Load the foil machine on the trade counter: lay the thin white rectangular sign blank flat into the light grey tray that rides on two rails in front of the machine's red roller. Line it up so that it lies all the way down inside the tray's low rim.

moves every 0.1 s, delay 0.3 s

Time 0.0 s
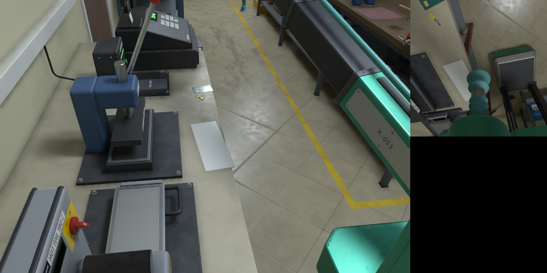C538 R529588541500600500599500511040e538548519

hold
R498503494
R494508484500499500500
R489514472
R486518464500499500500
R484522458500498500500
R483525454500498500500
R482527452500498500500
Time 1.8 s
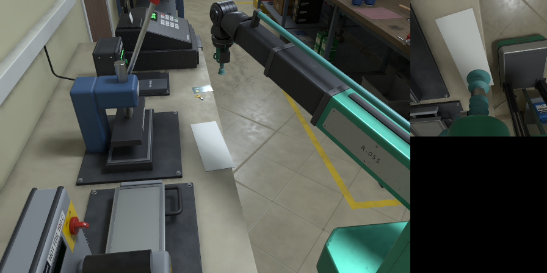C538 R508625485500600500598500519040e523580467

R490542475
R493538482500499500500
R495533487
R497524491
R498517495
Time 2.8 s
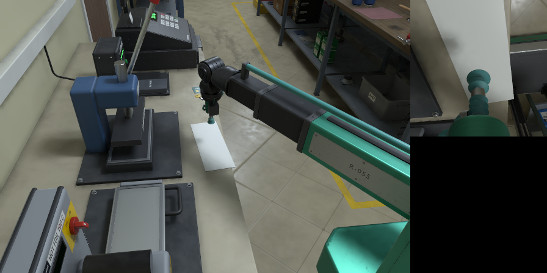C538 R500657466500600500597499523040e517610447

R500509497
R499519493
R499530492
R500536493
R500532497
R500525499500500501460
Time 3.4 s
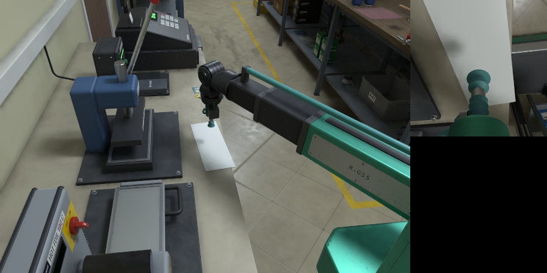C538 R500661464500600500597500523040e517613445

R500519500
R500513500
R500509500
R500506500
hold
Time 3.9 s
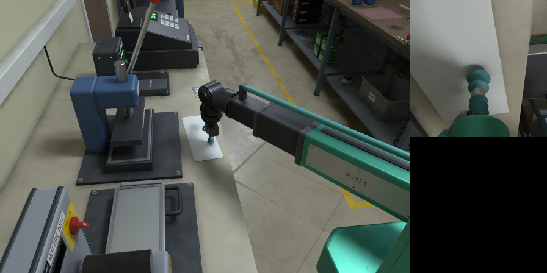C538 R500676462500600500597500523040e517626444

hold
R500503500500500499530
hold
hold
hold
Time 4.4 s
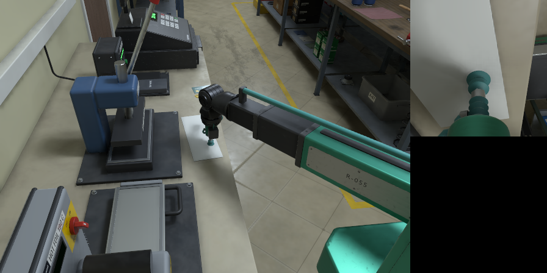C538 R500678462500600500597500523000e517628444

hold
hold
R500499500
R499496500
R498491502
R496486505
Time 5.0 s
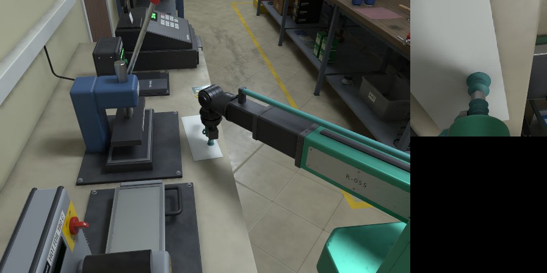C538 R500679462500600500597500523040e517629444

R492482511
R486480519
R483483523
R485489520
R489494515
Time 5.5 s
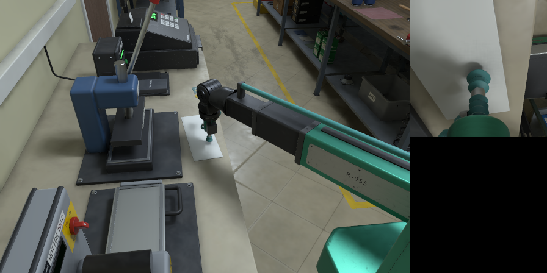C538 R499673464500600500597500523040e515624446

R492497510
R495498506
hold
hold
hold
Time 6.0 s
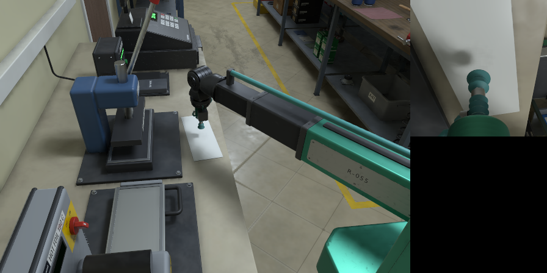C538 R491668474500600500597499523040e508619455

R500509500
R500517500
R500520500
R500519500500500500460
R500515500
R500511500
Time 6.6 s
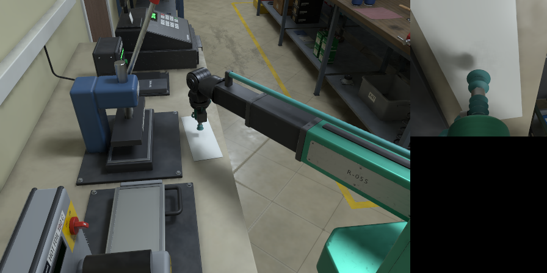C538 R491671474500600500597499523040e507622455

R500508500
R500505500
R500504500
hold
hold
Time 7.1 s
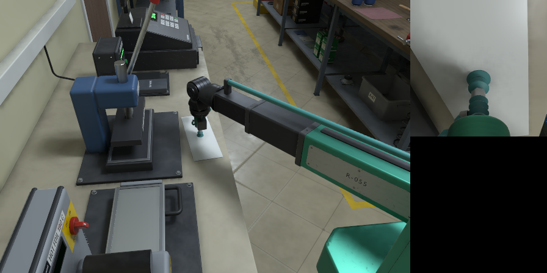C538 R491678474500600500597499523000e507628455

R500499500
R500493499
R500482498
R501473495
R500468491
R500468488
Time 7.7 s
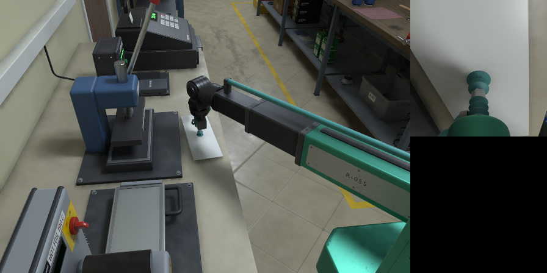C538 R491676474500600500597499523000e507627455

R500476488
R501485490
R500492494
hold
hold
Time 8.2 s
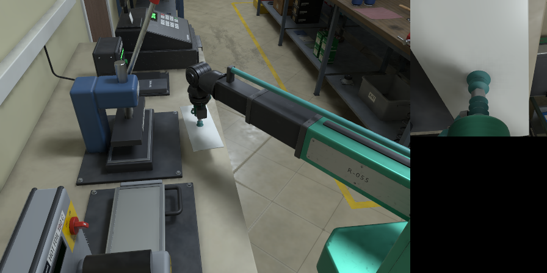C538 R491662469500600500597499523000e508615451

hold
R501497489
R502494477500501501500
R502492465500502501500
R502491458499502500500
R501491452499502500500
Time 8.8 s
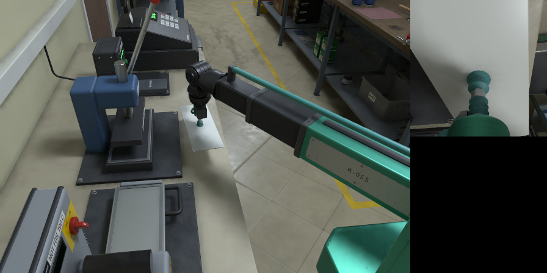C538 R491660465500600500597500522000e508613448

R499491447500502500500
R497492447500502500500
R496492446500502500500
R494493447500503500500
R493494448
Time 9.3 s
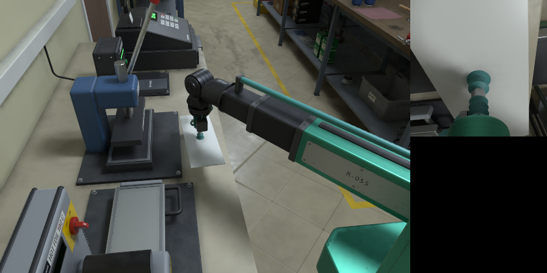C538 R492656440500600500598500519000e511609427

R490495446499502500500
R489495447499502500500
R486496448499503500500
R484497449
R480499449500501500500
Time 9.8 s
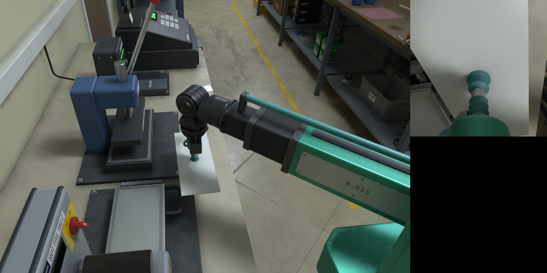C538 R488653412500600500599500515000e509607401

R478500452500501500500
R475502457
R473503464
R474503475
R476503482
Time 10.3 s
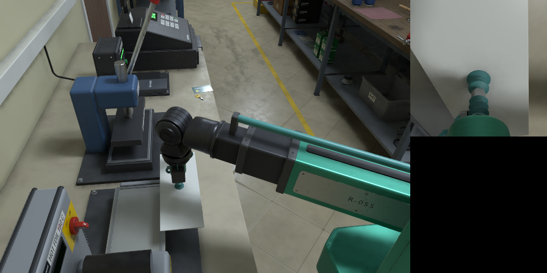C538 R478652385500600500599499511000e502606379

R482503489
R487503494
hold
R498500500
hold
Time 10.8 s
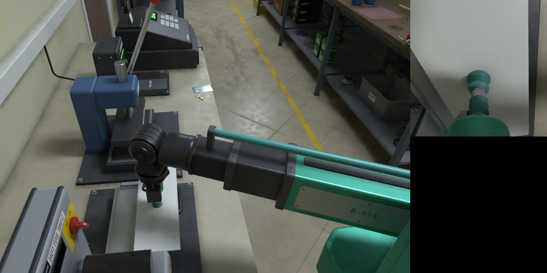C538 R466654374500600500599500511000e491607368

hold
R494501494
R487502488
R481505483
R479507482
R482510484
R487513487
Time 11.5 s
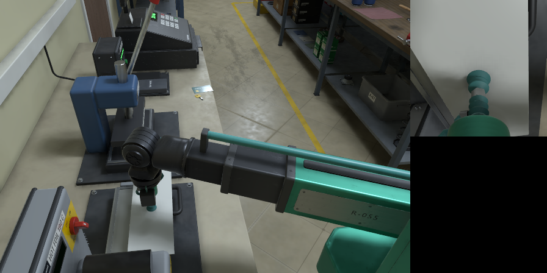C538 R462655372500600500599500511000e487608366

R494513493
R497512497
R499509499
R500506500
R500504500
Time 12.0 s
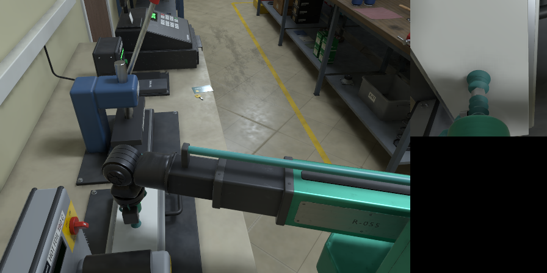C538 R455661364500600500599500512000e479613360

R500503500
R500502500
hold
hold
R500501500500500500530
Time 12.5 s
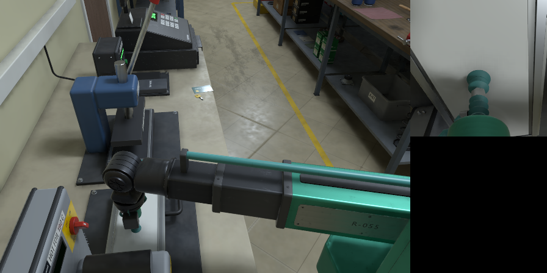C538 R454664364500600500599500511000e479616360

hold
hold
hold
hold
hold
R500498500
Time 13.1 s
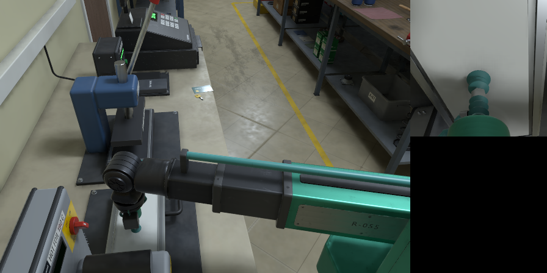C538 R454664364500600500599500511040e479616360

R500494500
R500486500
R500475500
R500464500
R500458500
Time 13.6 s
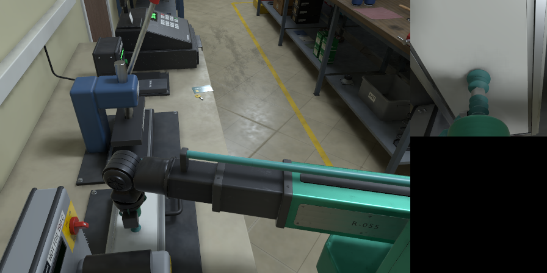C538 R454663364500600500599500512040e479615360

R501459500
R501466500
R500478500
hold
R500498500
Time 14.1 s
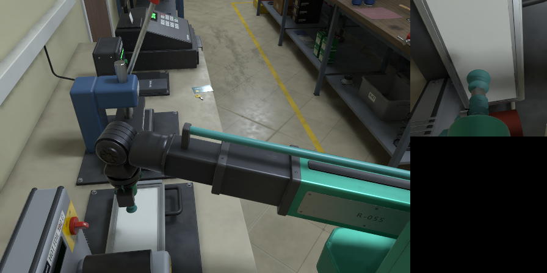C538 R454643364500600500599500511040e479600360

hold
hold
hold
hold
hold
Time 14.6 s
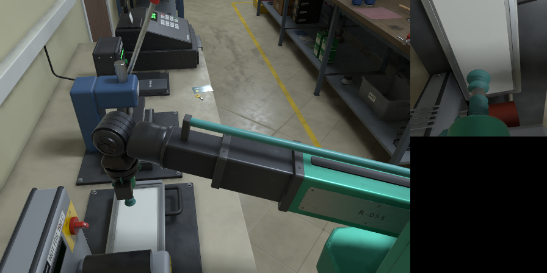C538 R454639364500600500599500511040e478595360

hold
hold
hold
hold
hold
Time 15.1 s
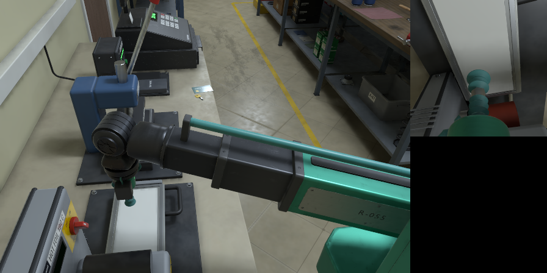C538 R454639364500600500599500511040e478595360

done
